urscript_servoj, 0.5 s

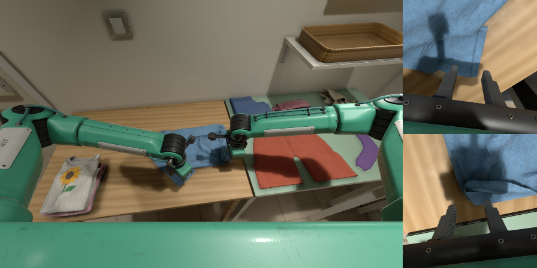R joints 79 36 -108 113 67 -70 -15, 489 -128 66, 7 2 -100, 99 13 8, 44. L joints 73 32 -105 122 -118 79 51, 402 86 64, 4 1 -100, -70 -71 -3, 39. Torso joints 670. Base. Head 0 53. Camera 130 -1 693, 60 0 -80, 0 -100 0
servoj([1.3730, 0.6352, -1.8808, 1.9670, 1.1655, -1.2209, -0.2611]) # right
rq_move(153) # right
servoj([1.2656, 0.5544, -1.8389, 2.1238, -2.0665, 1.3726, 0.8881]) # left
rq_move(164) # left
set_torso([0.670])
set_base([0.000, 0.000, 0.0000])
set_head([-0.0013, 0.9213])

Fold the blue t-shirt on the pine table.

servoj([1.3160, 0.5966, -1.9010, 1.9097, 1.1156, -1.1817, -0.2820]) # right
rq_move(146) # right
servoj([1.1973, 0.5342, -1.8742, 2.0926, -2.1468, 1.3550, 0.9350]) # left
set_base([0.000, 0.000, -0.0001])
set_head([-0.0033, 0.9215])
